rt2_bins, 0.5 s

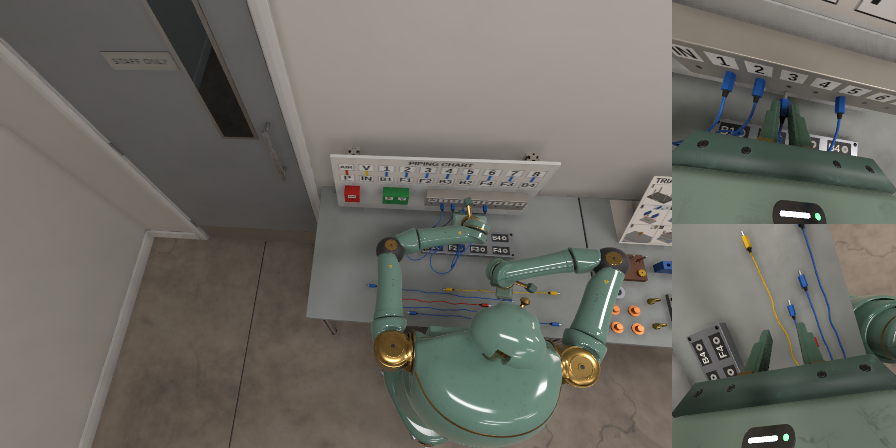R 331 -172 126, 1 -38 -92, -99 16 -7, 35. L 606 -23 158, 67 -1 -74, -2 -100 0, 13. Base. Camera -48 295 1520, 39 11 -91, 9 -99 -8

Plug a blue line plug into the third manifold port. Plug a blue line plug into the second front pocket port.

0 122 122 78 61 150 141 144 128 128 128 128 128 128 255 128 128 128
